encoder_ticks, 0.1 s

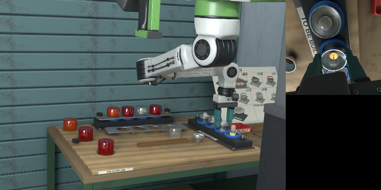R joints -16 72 95 115 -71 -93 -99, 599 -260 77, 0 0 -100, -1 -100 0, 49. Torso joints 482. Base. Camera -745 737 511, 89 -41 -20, -41 -91 5
1867,2867,3130,3353,1237,987,924,49,482,0,0,2048

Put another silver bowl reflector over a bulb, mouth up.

1865,2862,3135,3352,1243,991,925,44,483,0,0,2048
